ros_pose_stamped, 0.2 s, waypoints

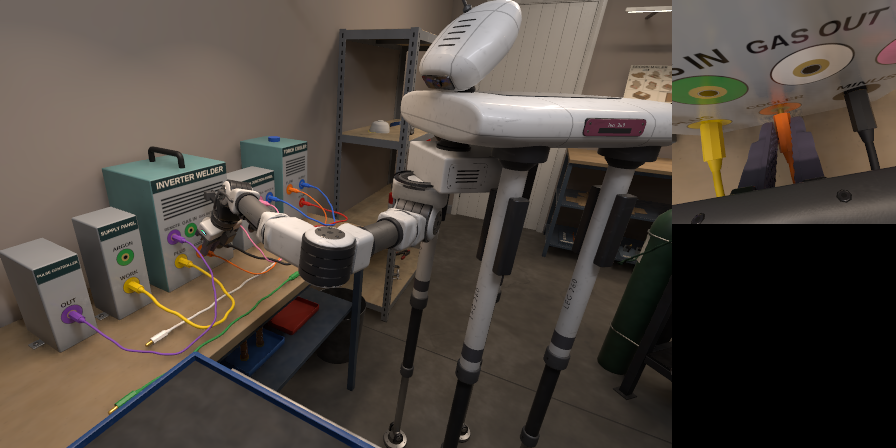R 773 -163 88, 43 -36 -83, -65 -76 0, 14. Base. Camera 610 783 558, -19 -90 -39, -98 19 3
pose: {position: {x: 0.7732, y: -0.1632, z: 0.0880}, orientation: {x: 0.897, y: -0.331, z: 0.275, w: 0.102}}
gripper: {position: 0.0144}
base: {forward: 0.0000, left: 0.0000, turn_left: 0.000}

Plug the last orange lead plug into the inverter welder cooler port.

pose: {position: {x: 0.7814, y: -0.1708, z: 0.0879}, orientation: {x: 0.895, y: -0.331, z: 0.279, w: 0.104}}
gripper: {position: 0.0000}
